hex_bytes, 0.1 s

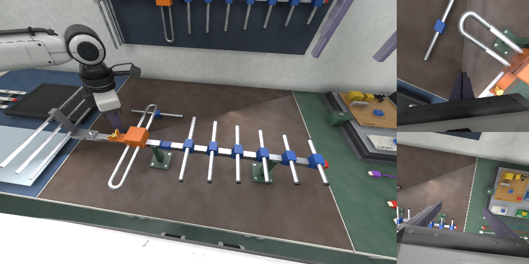R 348 161 361, 0 100 0, 99 0 -14, 128. L -257 388 309, -11 99 -7, 54 0 -84, 3. Base. Head 8 52. Camera 433, 0 78 62, 100 0 0

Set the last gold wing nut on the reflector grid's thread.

8008008008008008000007F08037537E4806724FFF800800800800800
